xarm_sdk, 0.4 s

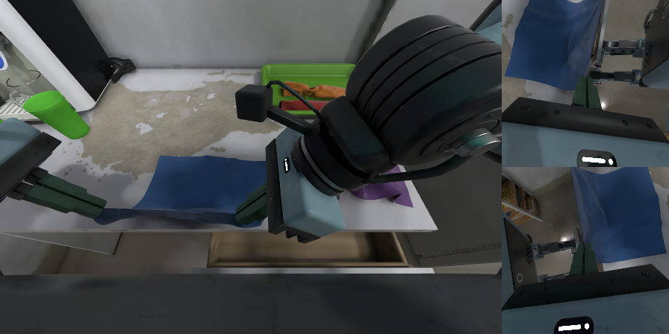R 314 6 252, -11 57 -81, 99 -3 -16, 2. L 324 226 252, -13 -57 -81, -99 2 14, 2. Base. Head 0 57. Camera 234 0 496, 54 0 -84, 0 -100 0
right.set_servo_cartesian([313.8, 6.1, 252.2, -169.2, -34.0, 82.1])
right.set_gripper_position(14)
left.set_servo_cartesian([323.7, 225.7, 251.9, 170.1, -34.3, -85.7])
left.set_gripper_position(14)
base.move(0.0, 0.0, 0.0)
head.move(-0.1, 57.4)

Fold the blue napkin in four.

right.set_servo_cartesian([324.3, 3.7, 251.6, -168.5, -34.4, 80.1])
right.set_gripper_position(26)
left.set_servo_cartesian([334.2, 223.9, 252.1, 169.3, -34.3, -86.8])
left.set_gripper_position(30)
head.move(-0.2, 57.2)
